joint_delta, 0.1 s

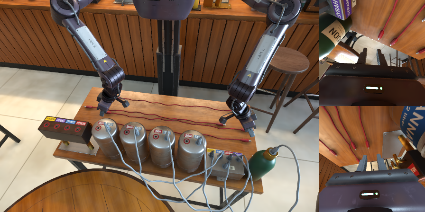R joints 82 20 -127 79 -71 -16 68, 474 -248 135, 5 -43 -90, 100 -5 8, 28. L joints 73 50 -121 77 -56 -32 48, 461 472 112, 11 52 -85, -95 -20 -24, 28. Torso joints 914. Base. Camera 966 160 859, -61 -14 -78, -19 98 -3

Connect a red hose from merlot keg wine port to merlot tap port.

R467458474430478507474500 L492452486444461537450500 B500500500
